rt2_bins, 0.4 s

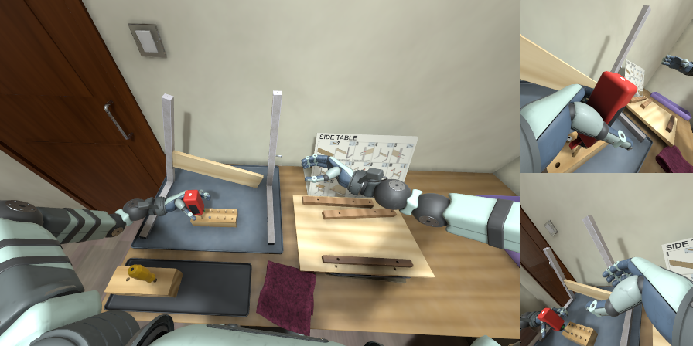R 493 -76 338, -7 97 -25, 100 7 1, 50, tips 13 8 104, 18 71 105, 4 71 105, -10 71 102. L 443 257 163, -26 -94 -23, -96 27 -2, 78, tips 13 6 105, 18 -85 105, 4 -85 105, -10 -85 102. Base. Head 6 48. Camera 154 30 698, 66 5 -75, 10 -100 1

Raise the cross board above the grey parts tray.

0 128 128 128 128 128 128 96 128 128 128 128 128 128 128 128 128 128 128 128 134 151 134 128 128 128 7 128 128 128 128 128 128 128 128 128 128 128 128 128 128 128 128 128
